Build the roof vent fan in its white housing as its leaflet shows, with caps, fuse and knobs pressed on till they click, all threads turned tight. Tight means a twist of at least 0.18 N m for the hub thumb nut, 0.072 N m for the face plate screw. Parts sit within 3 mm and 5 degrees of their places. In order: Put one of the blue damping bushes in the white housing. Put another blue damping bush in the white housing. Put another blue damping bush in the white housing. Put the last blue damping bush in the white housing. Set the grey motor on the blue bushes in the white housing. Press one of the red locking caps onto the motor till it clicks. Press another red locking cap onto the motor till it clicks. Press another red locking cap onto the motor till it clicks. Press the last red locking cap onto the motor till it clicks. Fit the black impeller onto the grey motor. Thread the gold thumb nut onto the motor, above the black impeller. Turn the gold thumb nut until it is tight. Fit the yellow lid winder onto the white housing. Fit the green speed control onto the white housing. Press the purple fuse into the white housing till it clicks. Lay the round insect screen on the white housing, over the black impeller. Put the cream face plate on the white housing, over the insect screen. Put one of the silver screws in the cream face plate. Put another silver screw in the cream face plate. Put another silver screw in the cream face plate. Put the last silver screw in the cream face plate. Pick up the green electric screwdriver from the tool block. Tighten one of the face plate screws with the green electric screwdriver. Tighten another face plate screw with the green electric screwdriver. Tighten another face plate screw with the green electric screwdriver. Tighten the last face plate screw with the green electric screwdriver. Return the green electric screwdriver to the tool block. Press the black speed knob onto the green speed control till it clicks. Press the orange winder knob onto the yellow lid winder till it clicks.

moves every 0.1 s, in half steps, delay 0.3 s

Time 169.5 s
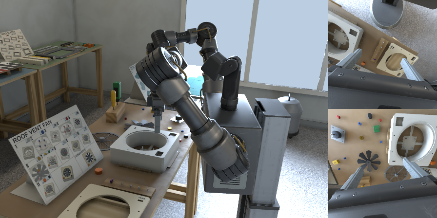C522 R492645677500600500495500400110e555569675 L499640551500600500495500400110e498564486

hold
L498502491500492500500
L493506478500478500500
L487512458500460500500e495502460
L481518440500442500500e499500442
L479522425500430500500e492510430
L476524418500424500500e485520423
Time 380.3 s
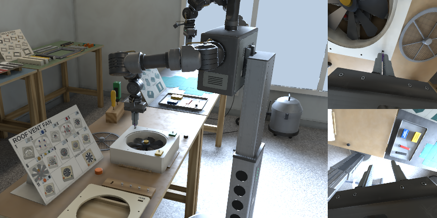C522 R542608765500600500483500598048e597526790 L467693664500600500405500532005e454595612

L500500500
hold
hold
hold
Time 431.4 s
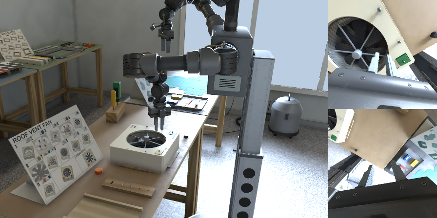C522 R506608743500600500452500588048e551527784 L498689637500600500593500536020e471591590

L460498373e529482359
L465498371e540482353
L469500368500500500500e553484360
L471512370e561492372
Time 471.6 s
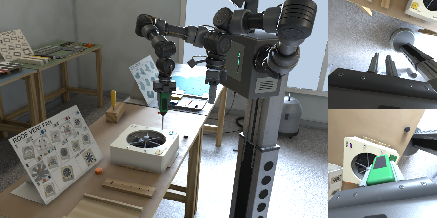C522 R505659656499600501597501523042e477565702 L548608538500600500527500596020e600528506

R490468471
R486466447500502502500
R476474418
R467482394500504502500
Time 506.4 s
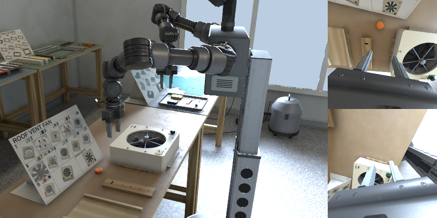C522 R507644699500600499598501521038e504550758 L448673584501600500539500592056e477573544

R490414594e611444569 L451604499500478502500
R489416598e608452558 L458586503500482502500
R492420597e601456542 L469566503500486502500
R493434583e580468529 L481538502501490504500
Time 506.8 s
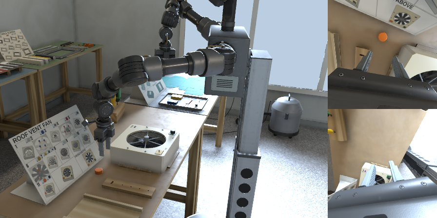C522 R504626718500600499598501521038e527535776 L437696584501600500524500597056e473591554

R496452561e556478515 L492516500
R498472534e530486505
Re513490499 L498500500500500500500
R497496503
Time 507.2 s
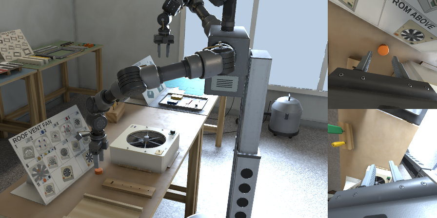C522 R503611737500600499598501521038e544528783 L432708584500600500514500599056e473599560

hold
hold
hold
hold
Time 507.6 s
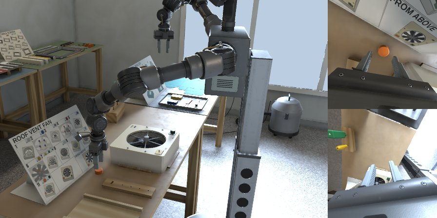C522 R503608739500600500598500521038e546527783 L431708584500600500514500599056e473599560

L500514502
L497528503
L497538505
L497536503
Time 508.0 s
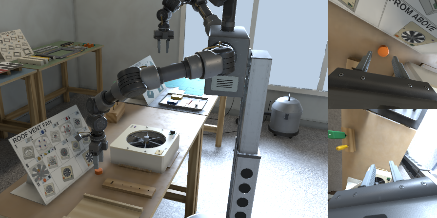C522 R503608740500600500598500521038e546527783 L431708584500600500514500599056e473599560

L500530502
L502524500
L500512498
L500506498
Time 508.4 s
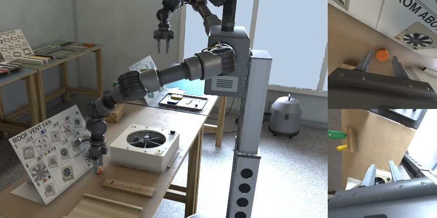C522 R502609740500600500598500521038e546527783 L431716585500600500514500599056e473605565

hold
L500500500500500500460
L500498500500500500460
L500498500500500500460
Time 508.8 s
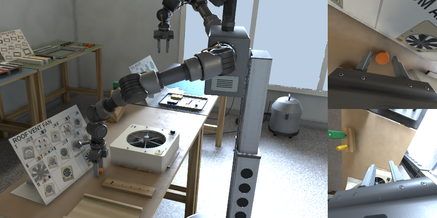C522 R503608740500600500598500521038e546527783 L431718585500600500514500599056e473607565

L502500500500500500460
L500500500500500500462
hold
hold
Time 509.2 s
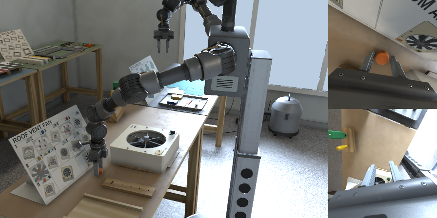C522 R503609740500600500598500521038e546527783 L431718585500600500514500599035e473607565

hold
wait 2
L502482500
L508460500500502500500
R500500500 L526444502500506500500
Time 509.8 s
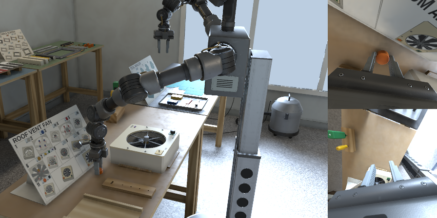C522 R503609740500600500598500521038e546527783 L431718585500600500514500599034e473607565

L550440506500508500500
L574436509500514500500
L592432509500518498500
L604434512500520498500
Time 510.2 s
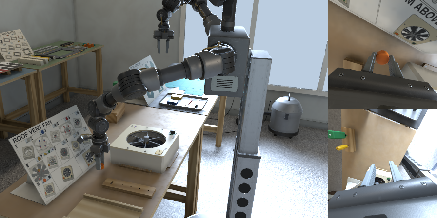C522 R502609740500600500598500521038e546527783 L436708586500600500518500598034e473598557

L608438513500520498500
L612448514500514498500
L616460515e513478470
L621468518e506484483
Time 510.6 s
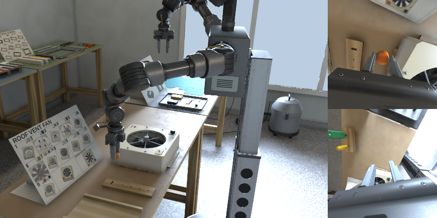C522 R503609740500600500598500521038e546527783 L456695588499600500531500595034e477588544

L621470520e498488500
L617474519500498498500e493494513
L611478518e490502526
L593484516
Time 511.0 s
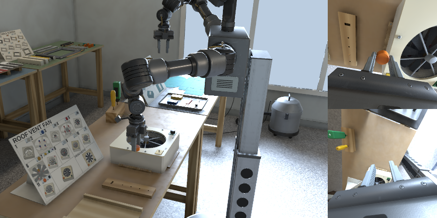C522 R503609740500600500598500521038e546527783 L480687591499600500533500594034e479584540

L571492513500498498500
L544512506
L522524503
L508520502
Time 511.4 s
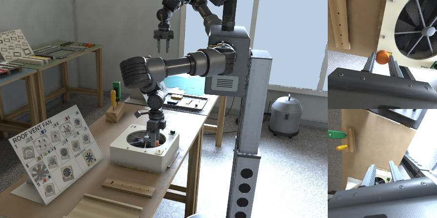C522 R503609740500600500598500521038e546527783 L499684594500600501532500595034e476585545

hold
hold
hold
hold
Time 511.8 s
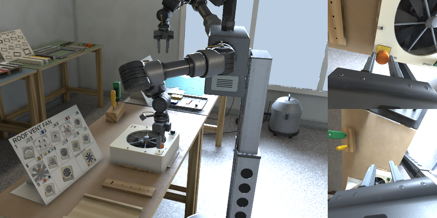C522 R502609740500600500598500521038e546527783 L502687595500600501532499595034e476589547

L498504501
L496508501
L495510503
L495510503
L495510503
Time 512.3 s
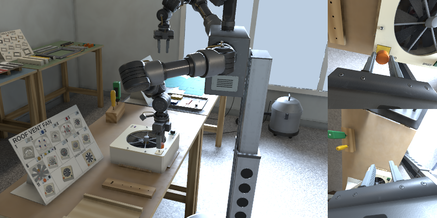C522 R503609740500600500598500521038e546527783 L502687595500600501532499595034e476590547

L498510501
L500512500
L500512500
L500512500
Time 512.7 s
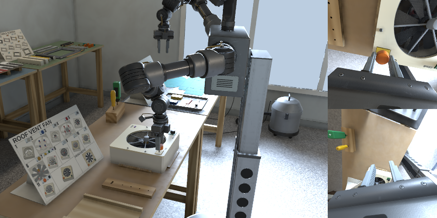C522 R503609740500600500598500521038e546527783 L501690596500600501532499595034e476591547

L500512500
L500512500
L500510500
L500506500
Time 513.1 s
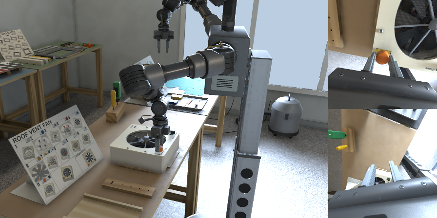C522 R503609740500600500598500521038e546527783 L501692596500600501532499595034e476594547

L500500500
hold
hold
hold
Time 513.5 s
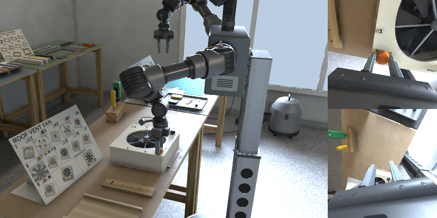C522 R503609740500600500598500521038e546527783 L501693596500600501532499595034e477595547

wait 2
L500506500
L500514500
L500520500
L500524500500500500500
L500524500
L500522500
L500510500
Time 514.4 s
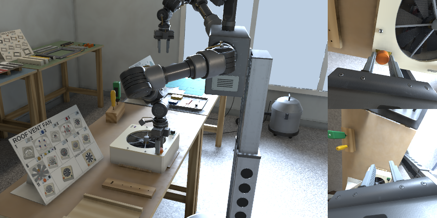C522 R503608740500600500598500521038e546527783 L501694596500600500532500595035e477595547

L500498500
L500496500
hold
hold
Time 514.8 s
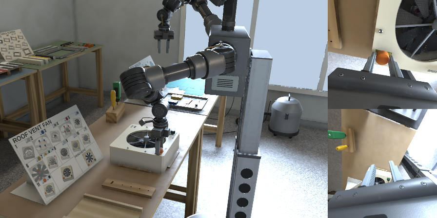C522 R503609740500600500598500521038e546527783 L501694596500600500532500595034e477595547

hold
hold
hold
L500500498500500500514
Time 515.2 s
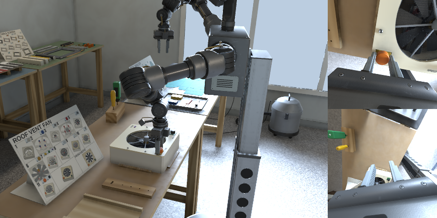C522 R503608740500600500598500521038e546527783 L501694596500600500532500595034e477595547

hold
L500500500
hold
hold
hold
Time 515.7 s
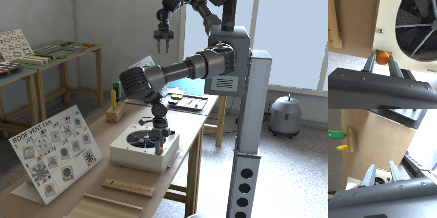C522 R502609740500600500598500521038e546527783 L501694596500600500532500595041e477595547

L500488500
L498466500
L491438496
L478410491
L464390485e511390472
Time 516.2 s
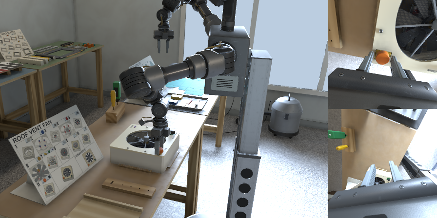C522 R502609740500600500598500521038e546527783 L501692596500600500532500595048e476593547

L457382480
L458378478
L458376476
L464376477e551400458
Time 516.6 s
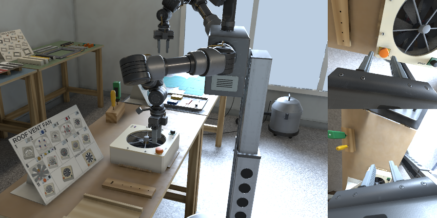C522 R502609740500600500598500521038e546527783 L495673593500600501532500595048e479573541

L468374478498500500500e554404463
L470370479e562398471
L474372478e567404477
L476374480e566414483
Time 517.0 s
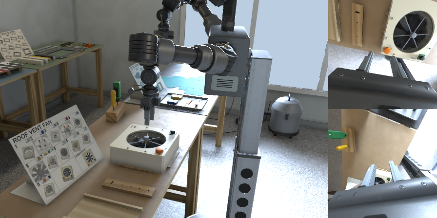C522 R502608740500600500598500521038e546527783 L487648589500600501532500595048e489552532

L475380482e563420492
L477400482e551434500
L482424488
L489456493
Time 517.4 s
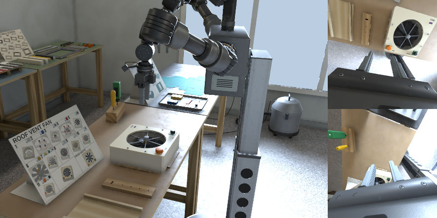C522 R503609740500600500598500521038e546527783 L482622584499600500532500595048e503534528

L495480497
hold
hold
hold
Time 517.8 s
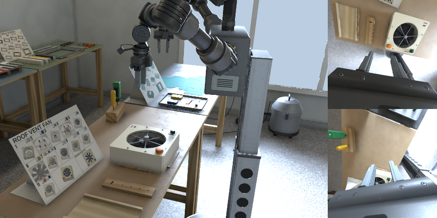C522 R503609740500600500598500521038e546527783 L479608582500600500532500595048e508528528

hold
hold
hold
hold
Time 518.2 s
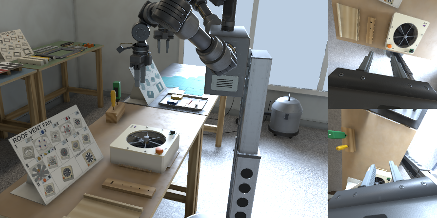C522 R503609740500600500598500521038e546527783 L479608582500600500532500595048e508528528

hold
hold
hold
hold
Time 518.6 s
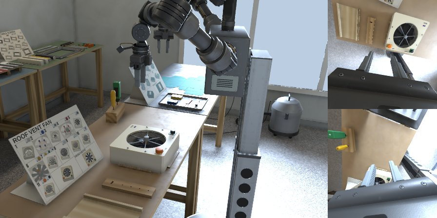C522 R502609740500600500598500521038e546527783 L479608582500600500532500595048e508528528

done
